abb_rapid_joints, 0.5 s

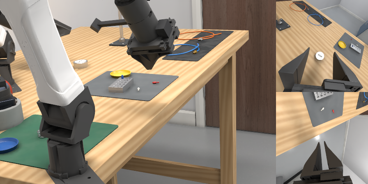R joints 29 -17 131 33 93 81, 325 -118 104, 51 21 -83, 66 53 54, 14. L joints -56 -38 158 42 33 116, 285 341 120, 79 -33 -51, -34 -94 9, 75. Camera -127 -1014 389, 40 85 -33, 89 -45 -8
T_ROB_R: MoveAbsJ [28.5,-17.5,131.1,32.9,93.3,81.3], vmax, fine, tool0;
T_ROB_R: g_MoveTo 14.0;
T_ROB_L: MoveAbsJ [-56.5,-37.5,158.4,41.6,32.5,116.2], vmax, fine, tool0;
T_ROB_L: g_MoveTo 75.0;

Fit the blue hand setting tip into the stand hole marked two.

T_ROB_R: MoveAbsJ [46.6,3.0,111.3,39.6,106.5,79.5], vmax, fine, tool0;
